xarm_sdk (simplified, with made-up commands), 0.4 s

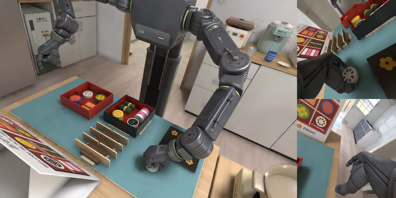R 492 -299 872, 0 0 -100, 91 -42 0, 37, tips 12 5 104, 13 73 105, 5 36 63, -8 34 55, -18 33 50. L 566 302 747, 0 -1 -100, -26 97 -1, 27, tips 12 -12 104, 12 -67 105, 5 -37 59, -8 -34 53, -18 -33 48. Base. Camera 927 381 1281, -75 -31 -59, -48 86 17
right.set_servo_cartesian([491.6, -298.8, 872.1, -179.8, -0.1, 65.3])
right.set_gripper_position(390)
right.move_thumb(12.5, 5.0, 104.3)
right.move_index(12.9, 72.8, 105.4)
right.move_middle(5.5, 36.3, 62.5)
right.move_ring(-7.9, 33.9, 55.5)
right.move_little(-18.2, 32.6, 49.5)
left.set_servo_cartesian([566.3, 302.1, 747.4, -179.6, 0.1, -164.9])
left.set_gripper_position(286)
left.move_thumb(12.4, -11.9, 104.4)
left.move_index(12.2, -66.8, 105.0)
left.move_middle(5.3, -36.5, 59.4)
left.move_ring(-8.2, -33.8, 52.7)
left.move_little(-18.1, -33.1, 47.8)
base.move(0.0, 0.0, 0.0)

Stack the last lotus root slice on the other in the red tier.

right.set_servo_cartesian([491.5, -298.9, 872.1, -179.8, -0.2, 65.3])
right.set_gripper_position(391)
right.move_thumb(12.6, 5.6, 104.3)
right.move_index(12.9, 73.0, 105.4)
right.move_middle(5.5, 36.4, 62.6)
right.move_ring(-7.9, 34.0, 55.6)
right.move_little(-18.1, 32.6, 49.5)
left.set_servo_cartesian([544.2, 234.0, 797.6, -179.6, 0.1, -172.8])
left.set_gripper_position(124)
left.move_thumb(12.5, -16.4, 104.5)
left.move_index(12.8, -63.4, 104.8)
left.move_middle(5.3, -36.5, 58.5)
left.move_ring(-8.2, -34.8, 51.9)
left.move_little(-18.0, -33.1, 47.0)
